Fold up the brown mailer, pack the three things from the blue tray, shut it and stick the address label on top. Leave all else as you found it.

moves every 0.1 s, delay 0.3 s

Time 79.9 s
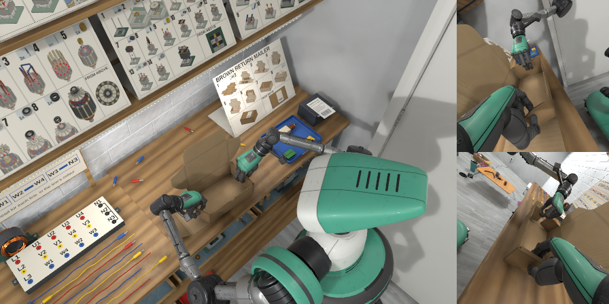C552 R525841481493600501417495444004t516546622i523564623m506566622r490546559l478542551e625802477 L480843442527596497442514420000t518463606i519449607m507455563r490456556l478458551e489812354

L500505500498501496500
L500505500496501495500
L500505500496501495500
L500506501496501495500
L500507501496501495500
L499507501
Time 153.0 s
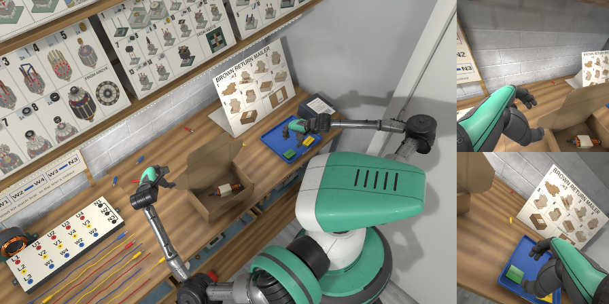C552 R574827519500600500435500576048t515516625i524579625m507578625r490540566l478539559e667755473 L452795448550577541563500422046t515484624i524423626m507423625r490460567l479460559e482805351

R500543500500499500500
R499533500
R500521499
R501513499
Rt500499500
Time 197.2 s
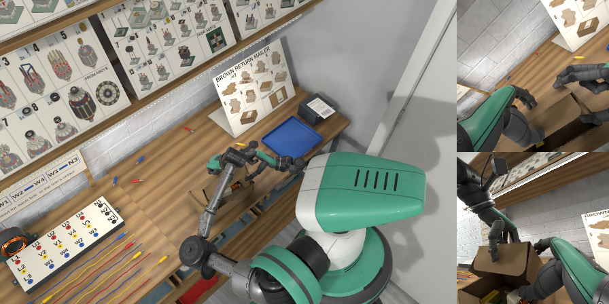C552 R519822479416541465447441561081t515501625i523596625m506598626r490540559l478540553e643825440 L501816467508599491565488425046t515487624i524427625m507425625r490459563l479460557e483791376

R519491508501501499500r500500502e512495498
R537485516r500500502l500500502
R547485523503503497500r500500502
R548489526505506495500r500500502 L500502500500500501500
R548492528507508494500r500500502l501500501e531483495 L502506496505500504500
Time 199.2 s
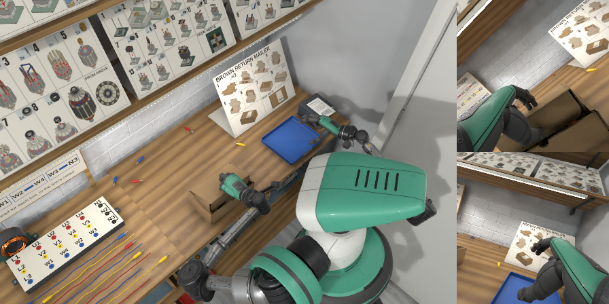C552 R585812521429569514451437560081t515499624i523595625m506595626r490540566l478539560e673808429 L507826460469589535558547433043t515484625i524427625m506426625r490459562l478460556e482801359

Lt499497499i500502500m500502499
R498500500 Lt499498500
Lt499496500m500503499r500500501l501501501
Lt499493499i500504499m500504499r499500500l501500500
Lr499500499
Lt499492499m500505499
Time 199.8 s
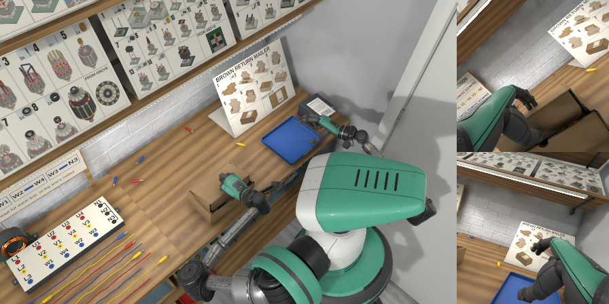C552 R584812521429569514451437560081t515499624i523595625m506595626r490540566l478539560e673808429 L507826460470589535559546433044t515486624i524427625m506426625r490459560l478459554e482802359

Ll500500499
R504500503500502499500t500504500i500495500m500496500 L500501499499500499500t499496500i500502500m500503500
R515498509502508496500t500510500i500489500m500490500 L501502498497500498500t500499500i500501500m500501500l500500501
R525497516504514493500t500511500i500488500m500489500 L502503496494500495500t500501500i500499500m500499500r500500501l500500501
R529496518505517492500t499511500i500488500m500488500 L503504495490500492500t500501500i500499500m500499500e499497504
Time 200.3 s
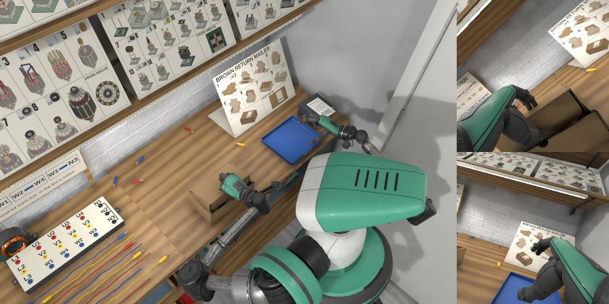C552 R585812521429569515451437561079t515499625i523594625m506594626r490540566l478539560e673808429 L507826460470589535559546433043t515485624i524427625m506426625r490459559l478459553e482802359

R529496519506517493500t500511500i500488500m500488500e509490492 L504505495486500488500t500501500i500499500m500499500e499496507
R529495519506517493500t500510500i500488500m500488500e498505490 L503504496485500487500t500502500i500499500m500499500e500496509
R529496519505517492500t500509500i500489500m500488500e474533487 L503505497484500487500t500504500i500493500m500496499r500500502l501500501e501497509
R529497519505518492500t500510500i500495500m500494500e455549489 L502505498484500487500t500502500i499492500m500496499r500501503l501501503
R528498518505518492500t500501500i500499500m500499499e449548494 L501505499485500487500i499492500m499497499r500502503l501502503
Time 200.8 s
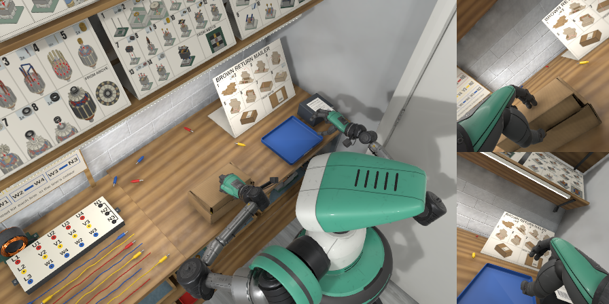C552 R599810531444574538461437567044t515516625i523574625m506576626r490540566l478539560e677803425 L509828458484597519564525427051t515488624i524423625m507420626r490459560l478459554e482800362

R527499518505517492500t500506498i500496499m500495498r500500499l500501499e454536499 L500505501487501488500t500499500r500501503l500502503
R527498519505517492500t500502500i500498500m500498500r500501500e458528504 L499505502490500490500l500500502
R527497520505517492500t500507499i500497500m500497500r500500499e456523507 L499503501494500495500m500501501r500500502l500500502
R523498517504515493500t501513497i499495499m500495498r500500497l501500498e460519509 L497496500498501498500r500500502
R513499509t500501500i500501500m501500500r500499500l501499501e475510506 L492477500500505500500
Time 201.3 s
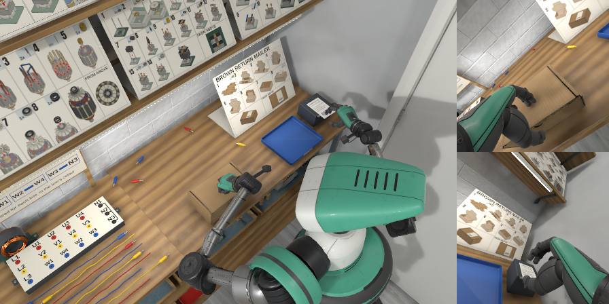C552 R612809540466575556472435570028t515524624i523567625m506568625r490540566l478539559e660821422 L510830456503600497566496425059t515490624i523416625m506416625r490460564l478461558e483800366

Rt500497501m500502501r500500501 L486464501501509501500i500502500
Rt499493502 L479466500502515501500
L474478500502519501500i500503500
L470485500503521500500
L470488500503521500500
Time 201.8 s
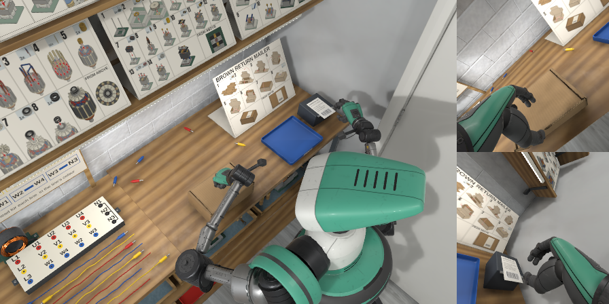C552 R620808546481574564479433571023t515528624i523567625m506567625r490540566l479539560e645828425 L506821457505600494559492420058t515489624i523415625m506417626r490460566l478461560e481796367

L470489500503520500500
L471488500502520501500
L471488500502520501500
L471489500503520501500
L471489500503520500500
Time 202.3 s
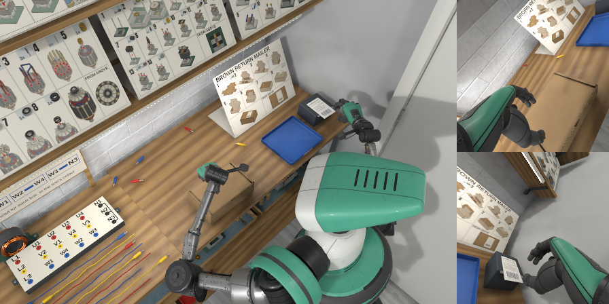C552 R620808546481574564479433571026t515526624i523568625m506568625r490540566l479539560e645828425 L491814457502600497527496404057t515489624i523417625m506417626r490460566l478461560e475791357

R500500500 L475490500502518500500
L485494500501511500500
hold
hold
hold
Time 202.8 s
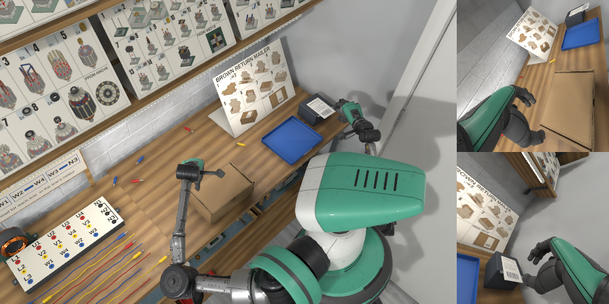C552 R620808546481574564479433571026t515526624i523568625m506568625r490540566l479539560e645828425 L477809457500600500495500400057t515489624i523417625m506417626r490460566l478461560e472787353

hold
hold
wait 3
R500511505506500501500e491504493
R499522510512499503500e488506487
R499529512516499505500e499502485
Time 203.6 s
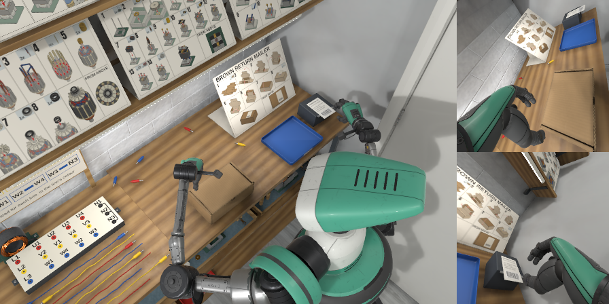C552 R620808546481574564479433571026t515526624i523568625m506568625r490540566l479539560e645828425 L477809457500600500493500400057t515489624i523417625m506417626r490460566l478461560e472786353

R500526512517499505500e519493489 L500500500
R501520511515500504500e541482497
R502515510512500503500e559467508
R501512508510500502500e576445524
R502512505507500502500e569437532
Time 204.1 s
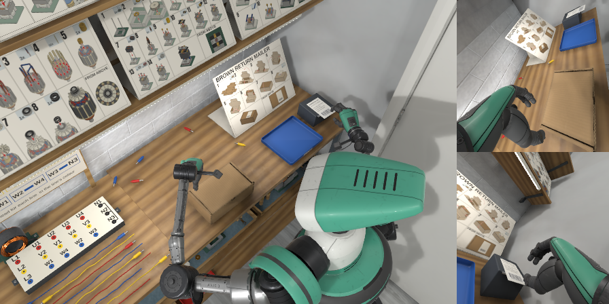C552 R620818552476557578483418555026t515526624i523568625m506568625r490540566l479539560e645828420 L477809457500600500493500400057t515489624i523417625m506417626r490460566l478461560e472787353

R503510502503501501500e539456524
hold
hold
R500499500
hold
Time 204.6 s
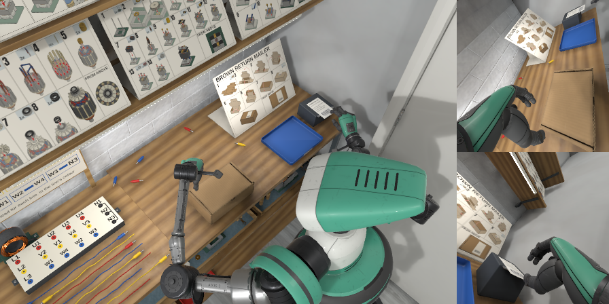C552 R621824555475547584486412545026t515526624i523568625m506568625r490540566l479539560e674806430 L477809457500600500493500400057t515489624i523417625m506417626r490460566l478461560e472786353

R501500501
R499506506
R498514513
R497518519500500501500
R496518521
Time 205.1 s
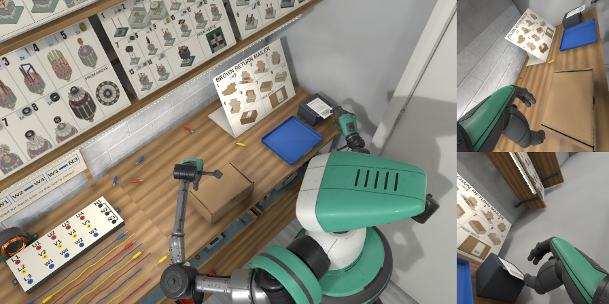C552 R621824555475547584486412545026t515526624i523568625m506568625r490540566l479539560e674806430 L477809457500600500493500400057t515489624i523417625m506417626r490460566l478461560e472786352

R495515522
R494510522500500500500
R495505516
hold
R500500501
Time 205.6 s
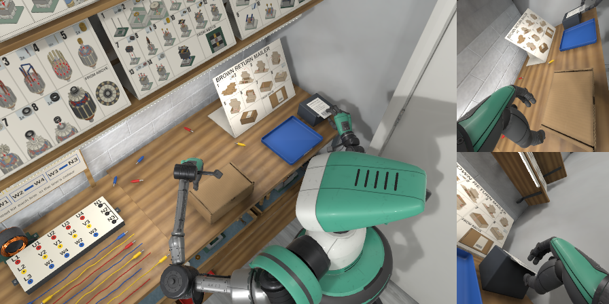C552 R619832565474547585487412545026t515526624i523568625m506568625r490540566l479539560e671805441 L477809457500600500493500400057t515489624i523417625m506417626r490460566l478461560e472786352

hold
hold
R500500500
Rt500502500i500499500m500498500 Lt500498500i501502500m500502500
Rt500505500i500496500m500495500 Lt500493500i501507500m500508500
Rt500505500m500495500 Lt500493500i500508500m500509500
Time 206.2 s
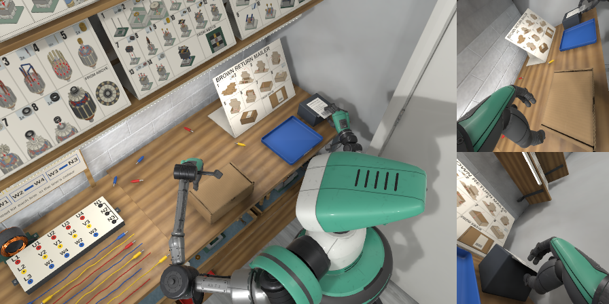C552 R618833568474547585487412545026t515526624i523568625m506568625r490540566l479539560e669805445 L477809457500600500493500400057t515489624i523417625m506417626r490460566l478461560e472786352

Rt500505500i500496500m500495500 Li500502500m500503499r500500499
Rt500504500i500496500m500495500 Lt500501500i500501500m500501500r500499500
Rt500504500i500496500m500495500 Lt500497500i500505500m500504500
Rt500504500i500496500m500494500 Lt500496500i500505500
Rt500504500i500496500m500494500 Li500505500
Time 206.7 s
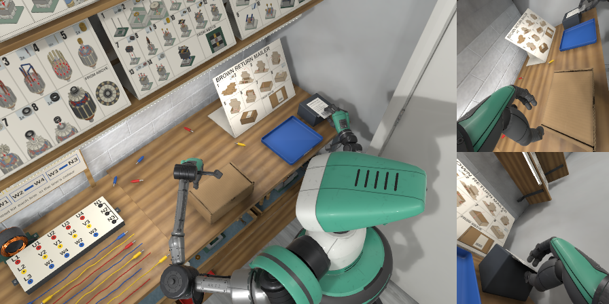C552 R618833568474547585487412545016t515532624i523563625m506562626r490540566l479539560e669805445 L477809457500600500493500400044t515483624i524423625m506424625r490460566l478461560e472786352

Rt500504500i500496500m500494500 Lt500498500i500501500
Rt500504500i500495500m500500499 Lt501491498i499505499m500505498r500500498l501499499
Rt500504500i500495500 Lt500498500i500501500m501500500r500501500l501500500
Rt500505500i500495500 Lt500494499i500503499m500503499r500500499l500500499
Rt500503499i500498499m500498499 Lt499503501i500498501m500498501r500500501l500500501
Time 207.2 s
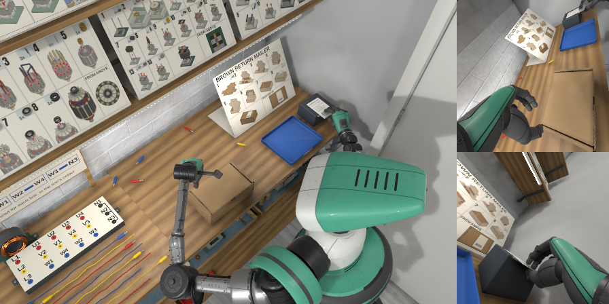C552 R618833568474547585487412545004t515537625i523557625m506556627r490540566l479539560e669805445 L477809457500600500493500400036t515479624i524429625m506428625r490459566l478461560e472786352

Rt501510496i499494497m500494497r500500498l500501498
Rt502517493i498491496m500490496r500500497l500500497 Lt500503501
Rt502519491i497489495m499489495l501500497
Rt502517493r500500497l501500497
Rr500500497
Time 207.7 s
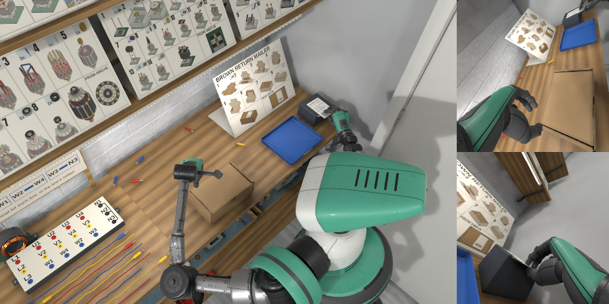C552 R618833568474546585487411545000t515541624i524555625m506556625r490540565l479539559e669805445 L477809457500600500493500400032t515477624i523429626m506429625r490460566l479461560e472786352

Rl500500498
Rr500500497l500500498
hold
Rr500501497l500501498
hold
hold
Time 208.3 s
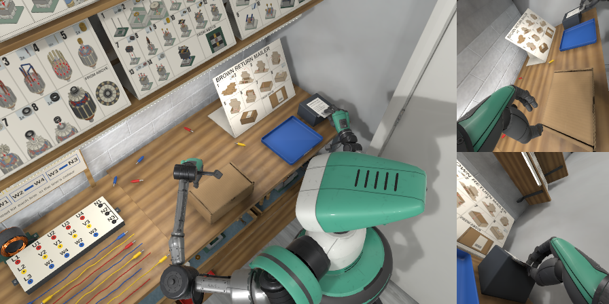C552 R618832568474546585487411544000t515543623i523554625m505556625r490540560l479539554e669805445 L477809457500600500493500400033t515478625i523429626m506429625r490459566l479461560e472786352

Rm500489495r500501498l500501498
R501502500
R501501500
R503497497r499501499l500501499
R506491493
R510481487
R513470483
R507460480
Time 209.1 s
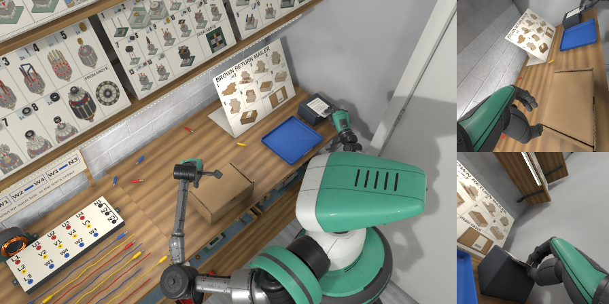C552 R618832568474546585487411544000t515543623i523553625m506555625r490541556l478541551e669805445 L477809457500600500493500400033t515478625i523429626m506429625r490460566l479461560e472786352

R497455477
R481461472501500499500
R467472468502499498500e502503481
R458485465502499498500e509492493
R455493465502499498500e507492499 L500499500
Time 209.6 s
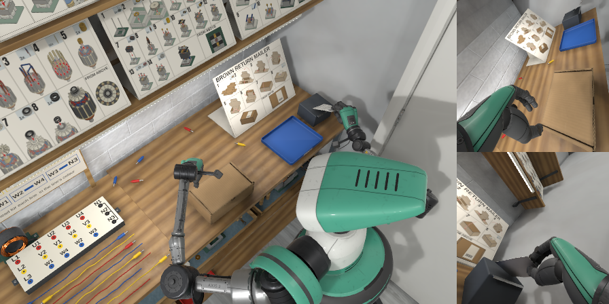C552 R621815558474547584487412545000t515543623i523553624m506553624r490542556l478542551e673807430 L477809457500600500493500400033t515477625i523429626m506429625r490459566l479461560e472786352

R454496466502500498500e501498501
R453495467502499498500e498502504
R453496466501499498500e495505507
R453497466501499498500e492508508
R453496466501499498500e488511510
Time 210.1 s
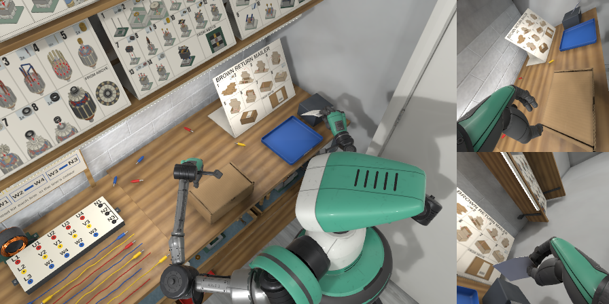C552 R602809542476546585484411543000t515543623i523553624m506553624r490542556l478542551e676805428 L477809457500600500493500400033t515478625i523429626m506429625r490460566l479461560e472786353

R453496466501499498500e484514510
R453497465501499498500e480518510
R453495465501499498500t501516493i499492497r500501500e475521508
R453497465501499498500e470524506
R453496466501499498500e466525503
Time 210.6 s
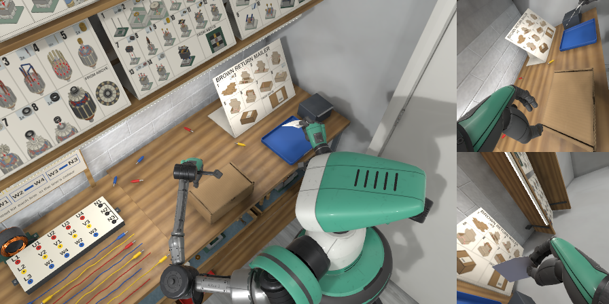C552 R579808524477546586480411541000t515543623i523553624m506553624r490542556l478542551e671810432 L477809457500600500493500400033t515478625i523429626m506429625r490460566l479461560e472786353

R453496465501499498500e462525500
R454497465501499498500
R454497466501499498500
R454497466501499498500
R454497465501499498500
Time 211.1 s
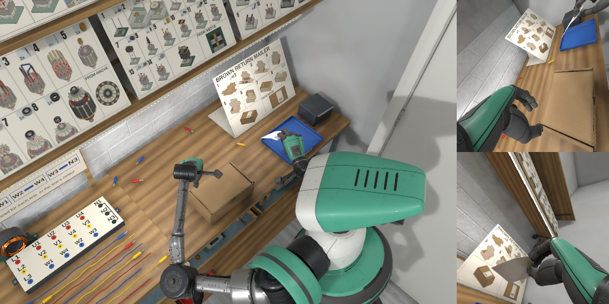C552 R556806506478545587476411540000t515543623i524553625m506553624r490543556l478542550e654822434 L477809457500600500493500400033t515478625i523429626m506429625r490460566l479461560e472786353

R454499464501499498500
R455501463e458509490
R456503462e460504502
R456505462500499500500e460500515
R456506462e458496520
